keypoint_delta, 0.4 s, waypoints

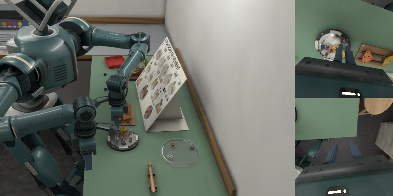R -154 794 820, 0 100 0, 26 0 -96, 40. L -83 885 1123, 0 100 0, -12 0 99, 10. Base. Camera 935, 3 55 84, 100 -5 0

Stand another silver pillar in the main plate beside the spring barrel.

L500510500501499490499499510 B500500500
